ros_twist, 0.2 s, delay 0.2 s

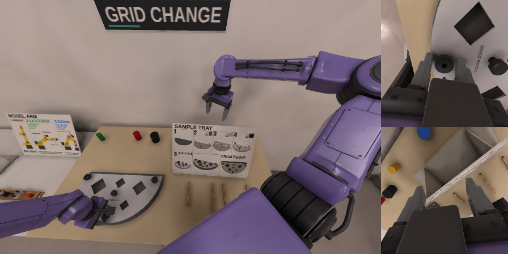R 452 -352 326, 0 0 -100, -90 -44 0, 74. L 363 251 63, 0 0 -100, 76 -65 0, 43. Base. Camera 119 -37 734, 58 -31 -75, -47 -88 0

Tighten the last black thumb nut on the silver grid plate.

right_twist: {linear: {x: 0.000, y: 0.000, z: 0.000}, angular: {x: 0.00, y: 0.00, z: 0.00}}
right_gripper: {position: 0.074}
left_twist: {linear: {x: 0.000, y: 0.000, z: -0.002}, angular: {x: 0.00, y: 0.01, z: 2.00}}
left_gripper: {position: 0.043}
cmd_vel: {linear: {x: 0.000, y: 0.000}, angular: {z: 0.00}}
